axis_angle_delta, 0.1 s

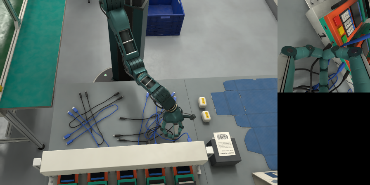R 506 492 58, 61 31 -72, 72 -61 34, 1, tips 0 -10 138, 4 3 135, -10 6 138. Base. Camera 933 427 1086, -50 -15 -85, -35 94 4

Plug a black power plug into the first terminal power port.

position: 0.3 0.1 -0.1; rotation: 0.41 -0.69 0.59 1.1; gripper: 0.0; thumb: 0.0 0.8 -0.5; index: -0.6 -0.3 -0.4; middle: 0.8 -0.5 -0.6
base: 0.0 0.0 0.0
